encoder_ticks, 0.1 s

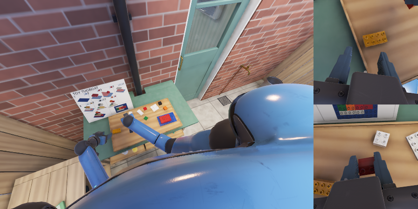R joints -38 11 81 -19 -60 33, 547 65 95, 59 10 -80, 17 -99 0, 31. L joints 18 -13 114 26 -76 -49, 449 235 124, 50 -29 -82, -50 -87 0, 50. Torso joints 845. Base. Camera 95 -26 898, 51 -20 -84, -37 -93 0
1621,2171,2972,1835,1369,2419,31,2251,1896,3340,2342,1178,1494,50,845,0,0,2048

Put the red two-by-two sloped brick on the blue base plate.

1636,2123,3032,1759,1302,2571,0,2250,1896,3340,2342,1179,1495,50,845,0,0,2048
